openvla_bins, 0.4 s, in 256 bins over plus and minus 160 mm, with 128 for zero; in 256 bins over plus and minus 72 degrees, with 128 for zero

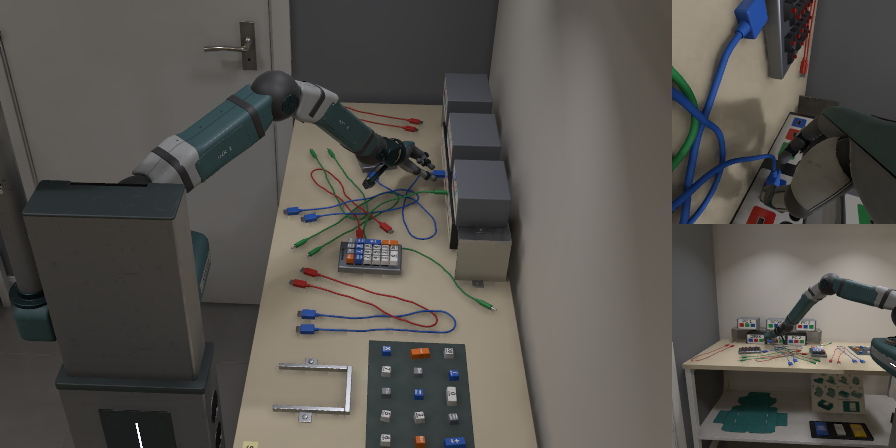R 236 -130 2085, 79 50 37, 3 -62 78, 17, tips 15 25 124, 15 72 125, 6 42 73. Base. Camera 1184, 0 -80 -60

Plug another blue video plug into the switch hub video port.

128 127 127 128 128 128 44 129 128 128 129 126 128 128 128 128 128 128 128
